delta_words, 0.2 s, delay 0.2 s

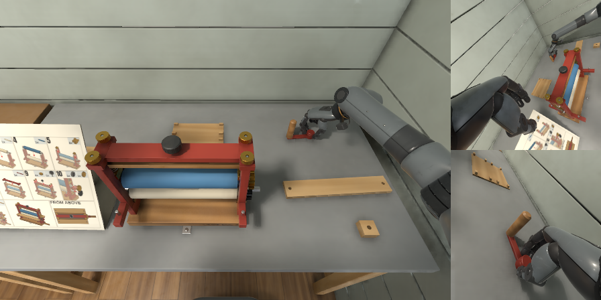R 320 588 570, 0 100 0, -68 0 73, 20, tips 16 26 123, 25 65 124, 6 60 125, -13 40 62. L -351 162 248, 0 100 1, -57 1 -82, 37, tips 17 -20 124, 26 -74 125, 6 -74 125, -13 -40 67. Base. Head 0 50. Camera 610, 0 77 64, 100 0 0

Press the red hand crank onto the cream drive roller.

R up 20 tipaway 0 close 18t504531488i499485495m500481490r500501497 L right 0 open 1t501500500i500500500m500500500r500500500 B500500500
